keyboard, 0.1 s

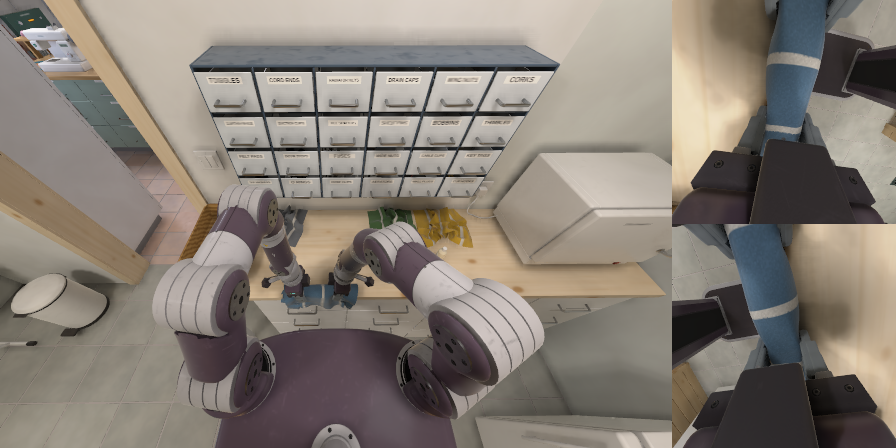R 3 801 321, -17 98 -1, 0 1 100, 43. L -121 800 315, 14 99 -1, 1 -1 -100, 46. Base. Head 0 52. Camera 822, 0 78 62, 100 0 0

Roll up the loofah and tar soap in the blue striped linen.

R> x3 L> x1
